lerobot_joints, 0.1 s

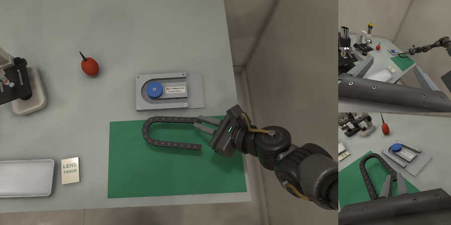R joints 46 107 -104 107 19 19 -107, 345 -603 61, 76 30 -58, 36 -93 0, 14. L joints 56 37 -38 112 -53 15 -95, 514 54 285, 8 -98 -19, -97 -12 21, 110. Torso joints 689. Camera 220 -444 733, 28 -15 -95, -58 -81 -4
{"right_j1.pos": 45.9, "right_j2.pos": 107.4, "right_j3.pos": -104.2, "right_j4.pos": 106.6, "right_j5.pos": 19.5, "right_j6.pos": 19.1, "right_j7.pos": -106.8, "right_grip.pos": 13, "left_j1.pos": 55.9, "left_j2.pos": 37.4, "left_j3.pos": -37.6, "left_j4.pos": 112.4, "left_j5.pos": -52.6, "left_j6.pos": 14.5, "left_j7.pos": -95.3, "left_grip.pos": 100, "t1.pos": 689.4}

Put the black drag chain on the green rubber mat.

{"right_j1.pos": 44.6, "right_j2.pos": 110.0, "right_j3.pos": -111.9, "right_j4.pos": 113.2, "right_j5.pos": 26.7, "right_j6.pos": 15.4, "right_j7.pos": -110.2, "right_grip.pos": 0, "left_j1.pos": 55.9, "left_j2.pos": 37.3, "left_j3.pos": -37.7, "left_j4.pos": 112.4, "left_j5.pos": -52.6, "left_j6.pos": 14.5, "left_j7.pos": -95.2, "left_grip.pos": 100, "t1.pos": 689.3}
